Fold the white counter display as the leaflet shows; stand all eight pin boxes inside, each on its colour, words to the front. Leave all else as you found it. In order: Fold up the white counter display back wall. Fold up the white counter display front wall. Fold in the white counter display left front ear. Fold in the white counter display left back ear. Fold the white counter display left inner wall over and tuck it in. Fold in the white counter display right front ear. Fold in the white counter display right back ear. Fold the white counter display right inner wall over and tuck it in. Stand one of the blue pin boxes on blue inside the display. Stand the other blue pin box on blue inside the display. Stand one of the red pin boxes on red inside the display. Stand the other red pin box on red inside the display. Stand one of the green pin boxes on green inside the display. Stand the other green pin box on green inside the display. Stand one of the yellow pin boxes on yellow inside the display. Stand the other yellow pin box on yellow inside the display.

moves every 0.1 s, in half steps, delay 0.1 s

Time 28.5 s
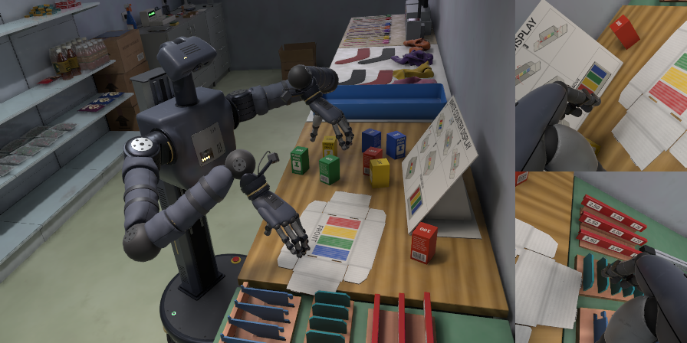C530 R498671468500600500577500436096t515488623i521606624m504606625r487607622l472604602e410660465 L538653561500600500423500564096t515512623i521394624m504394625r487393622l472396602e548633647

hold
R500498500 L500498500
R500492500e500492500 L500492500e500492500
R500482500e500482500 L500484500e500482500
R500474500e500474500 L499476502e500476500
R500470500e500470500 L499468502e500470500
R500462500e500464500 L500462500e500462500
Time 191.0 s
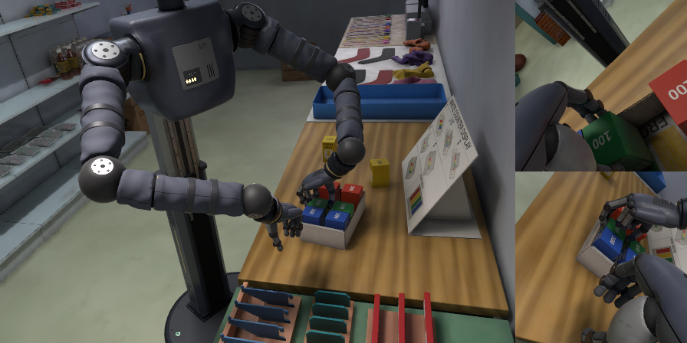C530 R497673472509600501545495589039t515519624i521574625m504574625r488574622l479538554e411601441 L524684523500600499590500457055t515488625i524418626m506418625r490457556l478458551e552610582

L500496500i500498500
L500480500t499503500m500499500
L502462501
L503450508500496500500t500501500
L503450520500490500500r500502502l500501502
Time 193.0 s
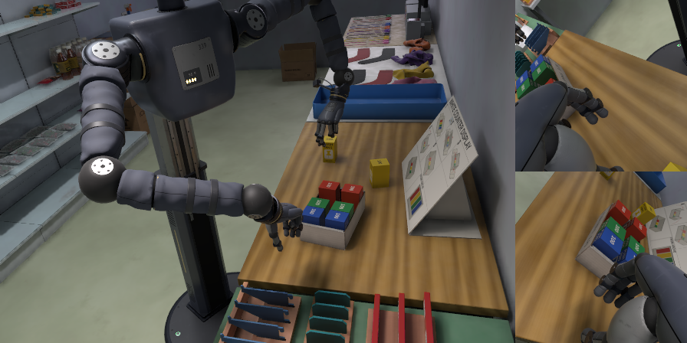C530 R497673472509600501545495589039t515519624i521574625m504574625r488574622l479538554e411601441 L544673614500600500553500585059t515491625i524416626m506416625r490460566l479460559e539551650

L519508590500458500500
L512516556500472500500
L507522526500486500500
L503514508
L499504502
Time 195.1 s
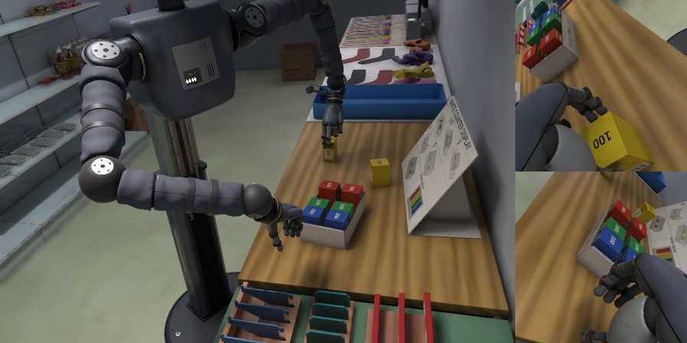C530 R497673472509600501545495589039t515519624i521574625m504574625r488574622l479538554e411601441 L547685629500600500532500595063t515492625i524413626m506415625r490460566l479460559e542560648

Lt500497500m500505500
Lt500496500i500502500m500505500
Lt500496500i500503500m500505500
Lt500501500m500500499
Li500503500
L500496500i500503500
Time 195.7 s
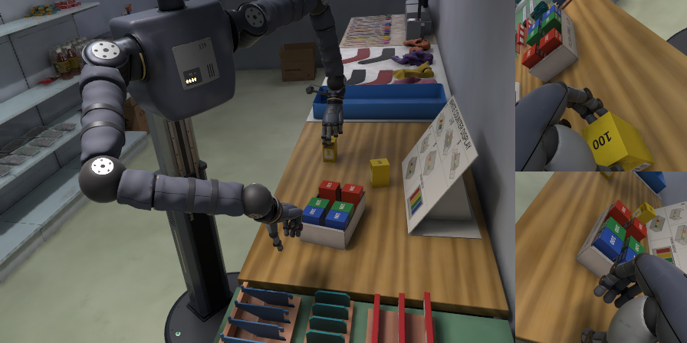C530 R497673472509600501545495589039t515519624i521574625m504574625r488574622l479538554e411601441 L547685629500600500532500595056t515490625i524417626m506420625r490460566l479460559e542561648

L500482500i500504499
L499462497i500505500
L497424485500508500500i500505500m500500501
L498392465500516500500i500505500
L499394432500532500500i500506500
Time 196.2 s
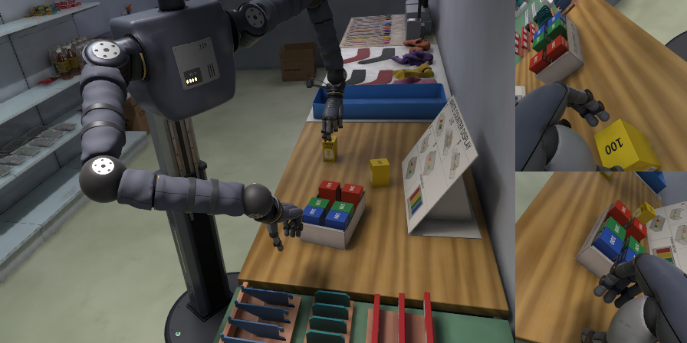C530 R497673472508600501545495589039t515519624i521574625m504574625r488574622l479538554e411601441 L547672626500600500536500593053t515490625i524424626m506420625r490460566l479460559e536547651

L497418400500548500500i500506500
L496454379501558503500i500506500
L498486371501562503500i500506500e542536474
L497500369499564502500i500506500e542576483
L497500369497564501500i500506500
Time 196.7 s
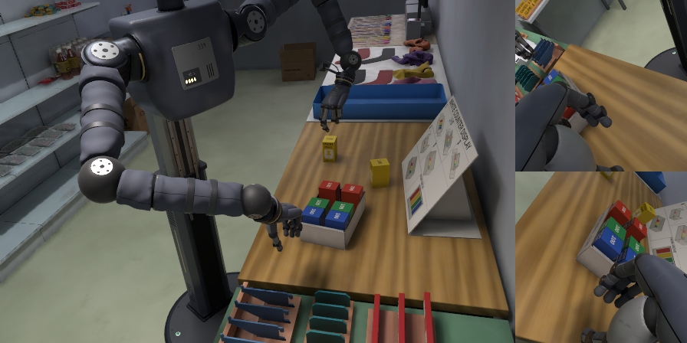C530 R497673472509600501545495589039t515519624i521574625m504574625r488574622l479538554e411601441 L546658596499600501576500565048t515490625i524433626m506420626r490460566l479460559e543548646

L496500370498564499500i500507500
L498500371498562499500i500507500
L501500370501562498500i500507500
L499498369501564498500i500507500
L498498367500564500500i500507500e529622351
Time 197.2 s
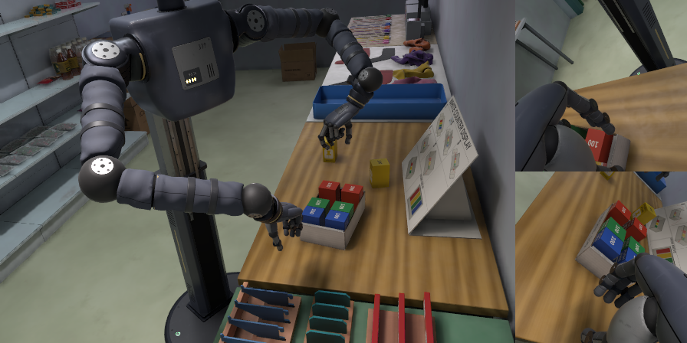C530 R497673472509600501545495589039t515519624i521574625m504574625r488574622l479538554e411601441 L545658561499600500600501510043t515490625i524444626m506420626r490460566l479460559e552592627

L494500369500562500500t500493499i499503498m500504499
L493500382501558498500t500495500i499503499m500504500e519544348
L492500402501548498500t500493500i500501500m500505500e517506370
L496498437500532500500t500493500m500505500e513488412
L498498472500516500500t500493500m500505500e507488459
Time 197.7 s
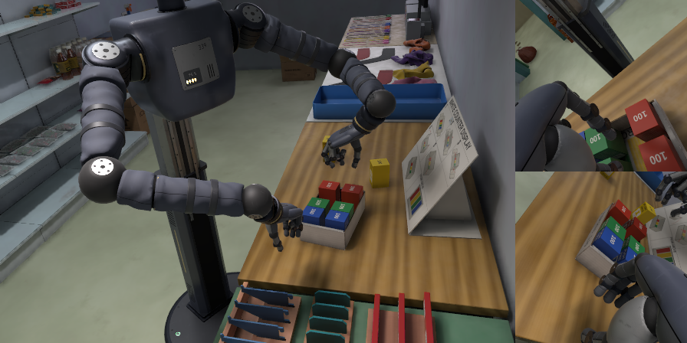C530 R497673472509600501545495589039t515519624i521574625m504574625r488574622l479538554e411600441 L544658529500600501591501459031t515483624i524449626m506425625r490460566l479460559e557602590

L499500493t500494500m500505500e504494488
Lt500494500m500505500
Lt500494500m500505500
Lt500494500m500505500
Lt500494500m500505500
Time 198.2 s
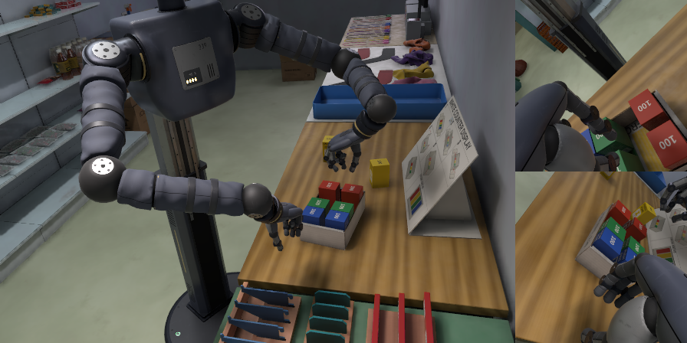C530 R497673472509600501545495589039t515519624i521574625m504574625r488574622l479538554e411601441 L544658528500600501589501455017t515474624i524450626m506433625r490460566l479460559e557601589

Lt500494500m500505500
Lt500494500m500505500
Lt500494500m500505500
Lt500495500m500505500
Li500498500m500503500
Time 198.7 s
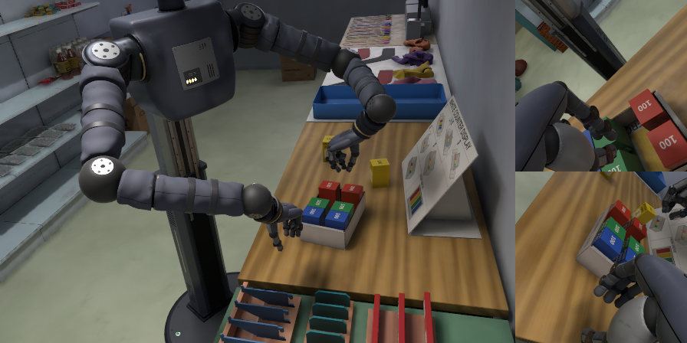C530 R497673472509600501545495589039t515519624i521574625m504574625r488574622l479538554e411601441 L544658528500600501589501455005t515465625i524450626m506440626r490460566l479460559e557601589

L500500504t500508500i500486501m500493500
L501500512500496500500t500518500i501478500m500483500
L500500536498482499500t500525500i501473500m500476500
L501500565498468499500t500524500i500474500m500477500
L504500594499456502500i499483499
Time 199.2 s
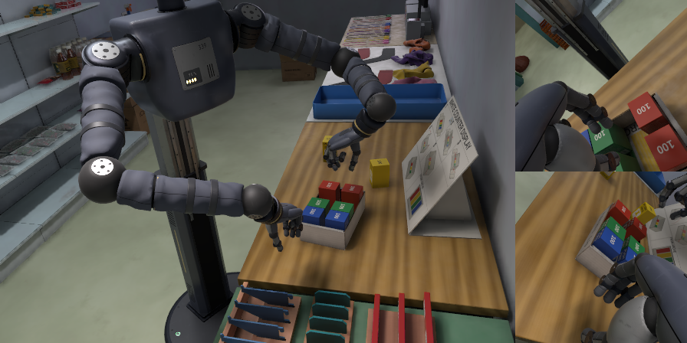C530 R497673472509600502545495589039t515519624i521574625m504574625r488574622l479538554e411601441 L544658533500600500593500464045t515483625i525424626m506422626r490460566l479460559e557599600

L504500612499448502500i499492499
L503500618500444500500
L503498618500442500500
L504498616500442500500
L504500616500444500500
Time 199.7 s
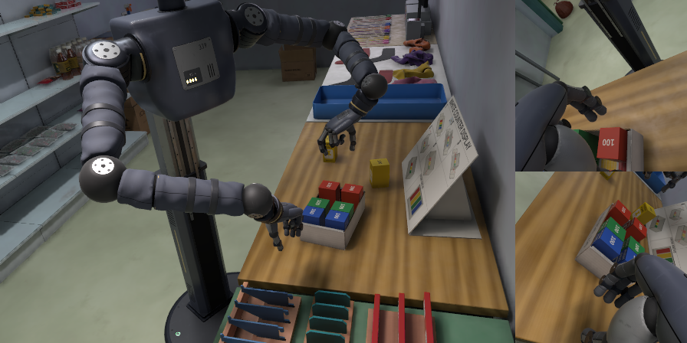C530 R497673472508600501545495589039t515519624i521574625m504574625r488574622l479538554e411601441 L545658561500600500600500509068t515495625i524412625m506412626r490460566l479460559e553584630

L503500618499444502500
L505500619499442502500
L507500618500442500500
L506502617501442498500e456416525
L505518619500442500500e461456525
